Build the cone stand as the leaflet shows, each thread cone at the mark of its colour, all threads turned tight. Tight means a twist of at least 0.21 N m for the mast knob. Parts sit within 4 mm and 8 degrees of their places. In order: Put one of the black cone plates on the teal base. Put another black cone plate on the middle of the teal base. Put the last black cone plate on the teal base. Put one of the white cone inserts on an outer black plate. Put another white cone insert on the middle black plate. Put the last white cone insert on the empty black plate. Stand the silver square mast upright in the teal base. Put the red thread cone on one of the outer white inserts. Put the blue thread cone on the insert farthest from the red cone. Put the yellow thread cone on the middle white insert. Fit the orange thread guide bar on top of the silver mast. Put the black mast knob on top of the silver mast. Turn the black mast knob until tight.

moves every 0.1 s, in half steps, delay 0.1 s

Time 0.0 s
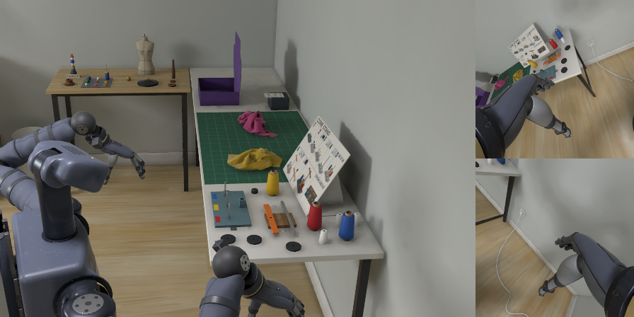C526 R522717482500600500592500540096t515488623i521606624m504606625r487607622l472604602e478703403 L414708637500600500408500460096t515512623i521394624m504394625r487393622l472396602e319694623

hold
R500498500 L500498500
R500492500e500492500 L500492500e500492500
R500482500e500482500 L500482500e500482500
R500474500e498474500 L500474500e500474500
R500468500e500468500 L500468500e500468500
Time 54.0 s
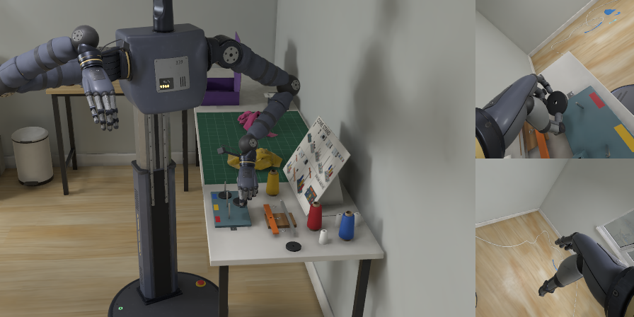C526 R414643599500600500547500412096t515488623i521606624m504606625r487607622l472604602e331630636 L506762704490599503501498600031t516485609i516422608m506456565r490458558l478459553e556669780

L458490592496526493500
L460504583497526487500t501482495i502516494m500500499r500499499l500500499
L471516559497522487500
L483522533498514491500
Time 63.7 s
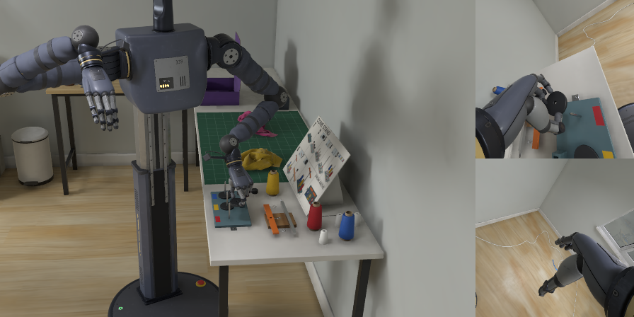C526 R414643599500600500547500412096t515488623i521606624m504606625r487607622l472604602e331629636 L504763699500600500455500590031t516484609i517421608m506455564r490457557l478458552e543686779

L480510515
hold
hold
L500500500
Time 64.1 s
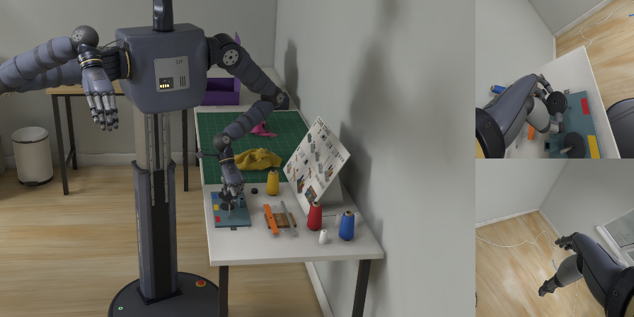C526 R414643599500600500547500412096t515488623i521606624m504606625r487607622l472604602e331629636 L498764703500600500457500590031t516484609i517421608m506455564r490457557l478458552e540687781

hold
L500502500500500502500
L500504498499500504500
L500510498499500504500
L500516498499500504500
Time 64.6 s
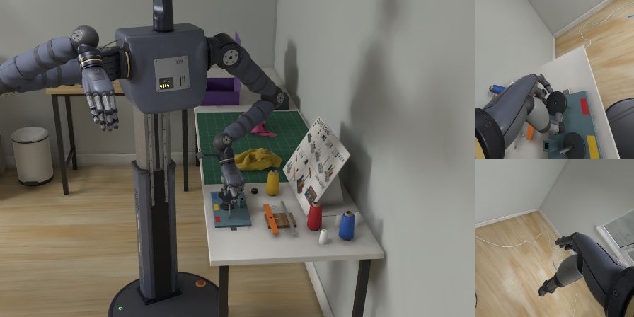C526 R414643599500600500547500412096t515488623i521606624m504606625r487607622l472604602e331629636 L498764703498600499457500590031t516484609i517421608m506455564r490457557l478458552e541687781

L500522500
L500528500
L500536500
L500546500e488518491
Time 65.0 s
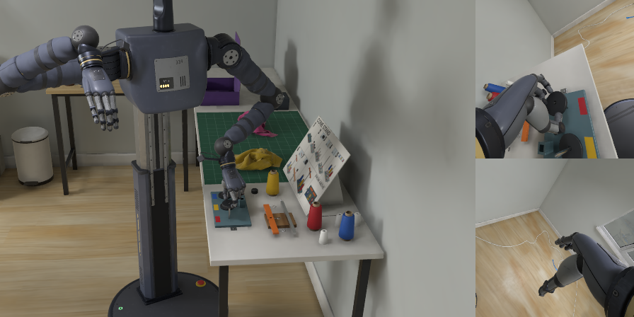C526 R414643599500600500547500412096t515488623i521606624m504606625r487607622l472604602e331629636 L498769703497600499457500590031t516484609i517421608m506455564r490457557l478458552e539688781

L500550500e486518488
L500548500e486518490
L500540500
L500528500
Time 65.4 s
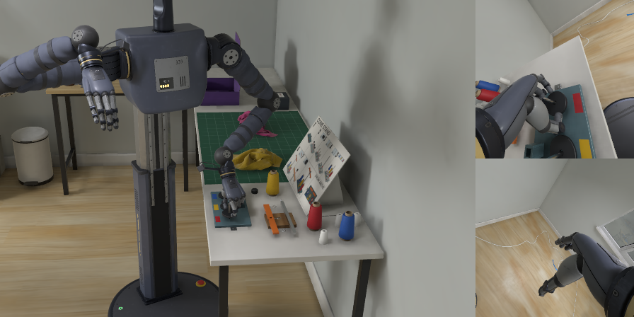C526 R414643599500600500547500412096t515488623i521606624m504606625r487607622l472604602e331630636 L498780703497600499457500590031t516484609i517421608m506455564r490457557l478458552e536692779

L500514500
hold
hold
Lt500487497i501513497m500500499
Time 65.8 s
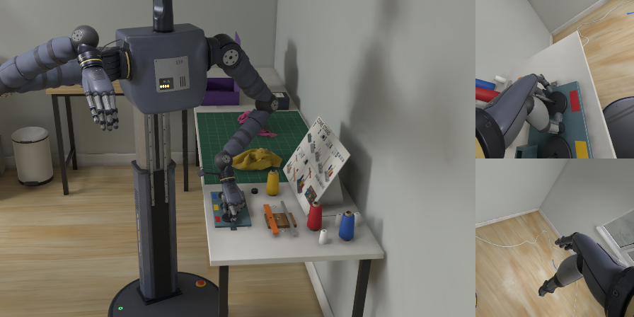C526 R414643599500600500547500412096t515488623i521606624m504606625r487607622l472604602e331630636 L498784703497600499457500590031t516484609i517421608m506455563r490457557l478458552e535693778

L500500500t500495499i500505499
L500496500t500501501i500499501m500500501
L500492500t500502503i500498504m500500501
L500480500t500504506i500496506
L500464500
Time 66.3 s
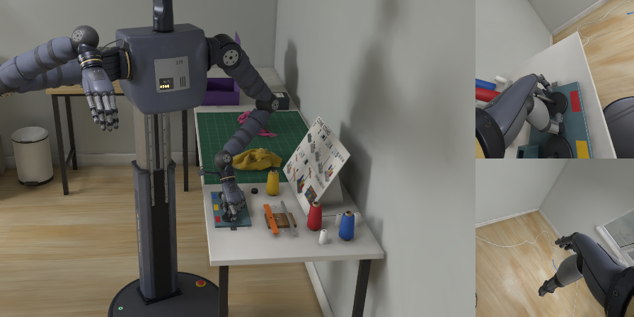C526 R414643599500600500547500412096t515488623i521606624m504606625r487607622l472604602e331630636 L498782703497600499457500590034t516486611i516420611m506455564r490457557l478458552e535693779

L500444500t500502502
L504428499
L530430489500496498500m500500501r500501501l500501501e537468499
L557444478500492498500i499500501m500501505r500501504
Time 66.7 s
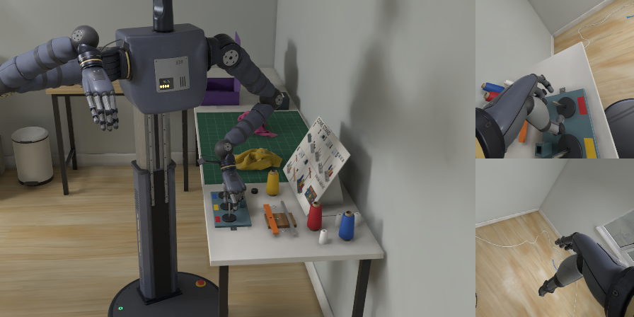C526 R414643599500600500547500412096t515488623i521606624m504606625r487607622l472604602e331630636 L499769702497600499457500590037t516489614i516417615m506455564r490458557l478458552e539689781

L581468467500490500500t499501500m500501507l501502503
L594488462500488500500m500501507l501503504
L601496460500488500500m500500505r501502504l501502504
L601498462500490498500m500500503l501500504
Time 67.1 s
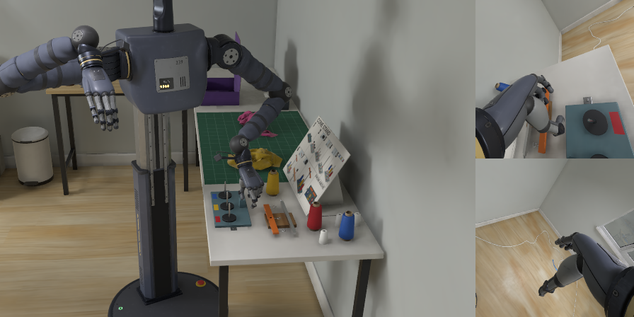C526 R414643599500600500547500412096t515488623i521606624m504606625r487607622l472604602e331630636 L518763695498600499449500586037t515489614i515417616m506456572r490459561l478461555e548681778

L599496461500490498500r500501503
L599496461500490498500r500500502e529476476
L598498463500492500500l500500501
L598498463500492500500r500500502l500500501
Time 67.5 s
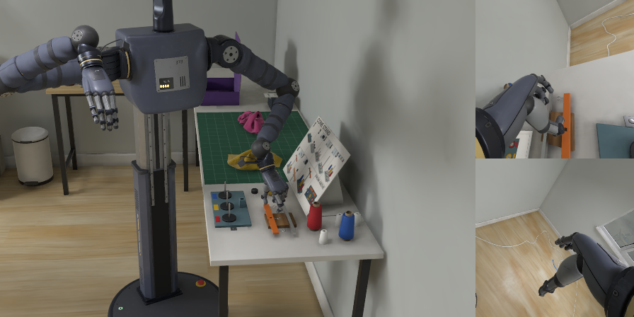C526 R414643599500600500547500412096t515488623i521606624m504606625r487607622l472604602e331630636 L540762687499600499443500582038t515489614i515417616m506456574r490460565l479461559e555676774

L599498461500492498500
L599496461500490498500
L598496463500490498500
L596498463500490498500
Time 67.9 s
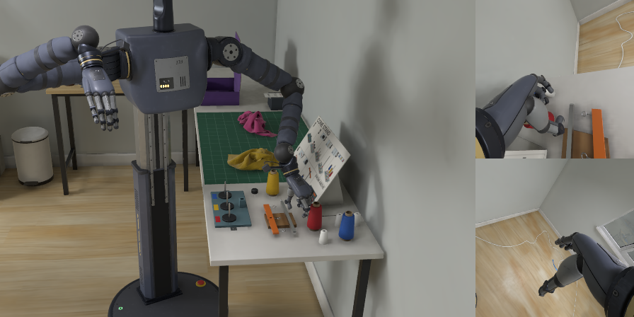C526 R414643599500600500547500412096t515488623i521606624m504606625r487607622l472604602e331630636 L562762678499600500438500578038t515490614i515417616m506456574r490460566l479461559e559674768

L592504464500490500500
L585510468498492500500
L559520478499494498500
L532524490500496498500e496514474
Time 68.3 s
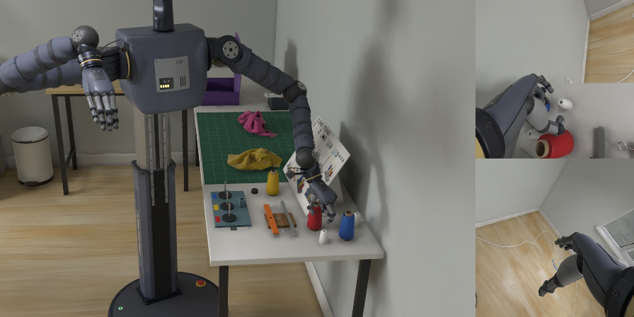C526 R414643599500600500547500412096t515488623i521606624m504606625r487607622l472604602e331630636 L582764671499600499433500574038t515489614i515417616m506456574r490460566l479461560e560675760

L511516497e500506485
hold
hold
hold
